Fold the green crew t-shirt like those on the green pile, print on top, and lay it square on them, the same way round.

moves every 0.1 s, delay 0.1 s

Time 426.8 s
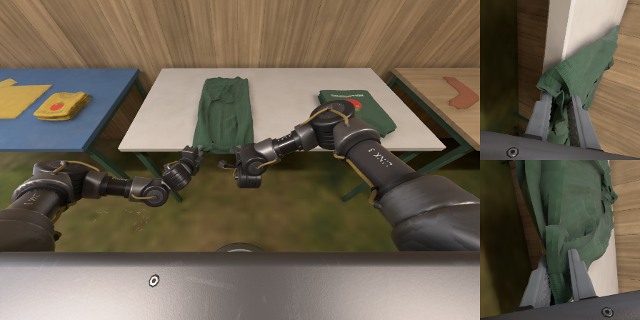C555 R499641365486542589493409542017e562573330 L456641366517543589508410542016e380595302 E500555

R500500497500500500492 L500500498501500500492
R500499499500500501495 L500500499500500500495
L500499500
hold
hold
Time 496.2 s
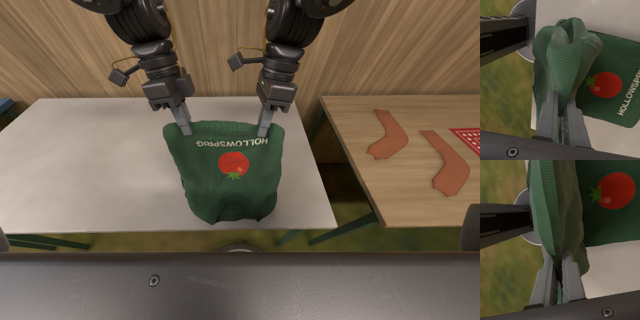C555 R513573323484596476493523597008e583497315 L468572324516596476508523597007e401497311 E500555

R500510514499500500500 L500510514
R500510514499500500500 L500510514498500500500
R500510514498500500500 L500510514
R500510514 L500510514498500500500e509503505
R500510514498500500500 L500510514
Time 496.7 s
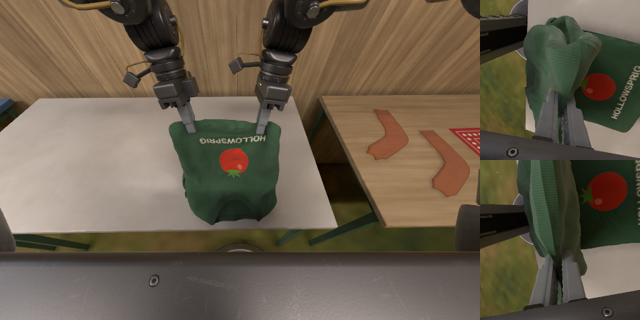C555 R513578331484595473493526596008e580500318 L468577332516595473508526596007e404499315 E500555

R500510513 L500510514499500500500
R500510513499500500500 L499509513499500500500
R500508511499500500500 L499508510
R500506508 L500506508499500500500
R500503504
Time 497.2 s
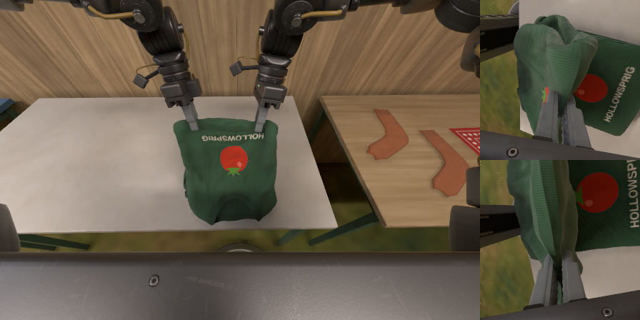C555 R513582336484594471493528596008e576503320 L468581337516594471508528596007e408502317 E500555

hold
hold
hold
hold
hold
R500501503499500500500 L500501503
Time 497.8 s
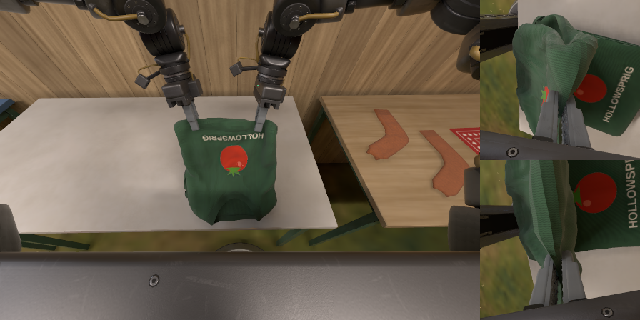C555 R513583337484594471493528596008e576503320 L468582338516594471508528596007e408502318 E500555

R500502505 L500502506
R500505509 L500504510499500501500
R500506512499499500500 L499506512
R500507514e487501502 L499507514499500500500
R499507514499500500500 L500507514499500500500
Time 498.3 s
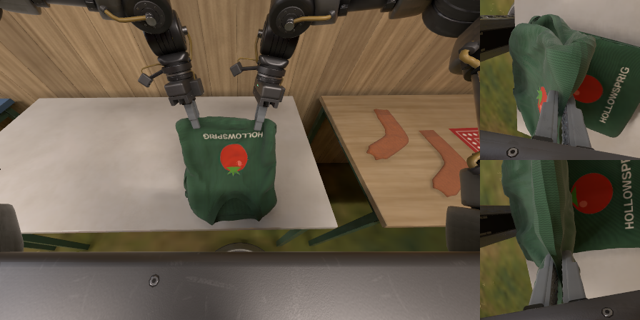C555 R513585341484594469492530595008e572505321 L468583342515594470507529595007e412503319 E500555

R499507513 L500507513499500500500
R500507512499500500500 L500508513499500500500
R500508512 L500508513499500500500
R500508512499500500500 L500508513499500500500
R500508513 L499508513
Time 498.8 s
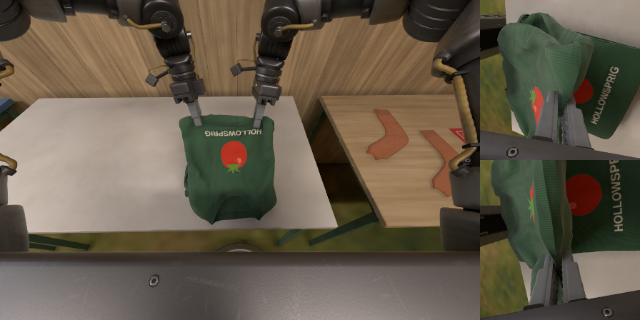C555 R512589347484593468493531595008e567507323 L468587349516593468508531595007e418506322 E500555

R500508512 L499509513
R500509512 L500509513
R500509512 L500509513
R500509512 L500509512
R500509511500500499500 L500510512
